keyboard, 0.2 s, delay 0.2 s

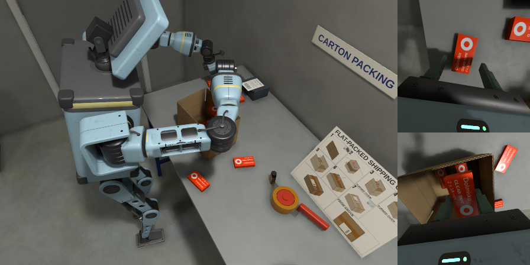R 117 828 865, 0 100 0, 60 0 -80, 49. L 116 1004 1313, 25 97 6, 24 0 -97, 74. Base. Camera 1066, 2 76 65, 100 -2 0

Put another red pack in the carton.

R> f55 w1 x2 L> d4 f17 x27
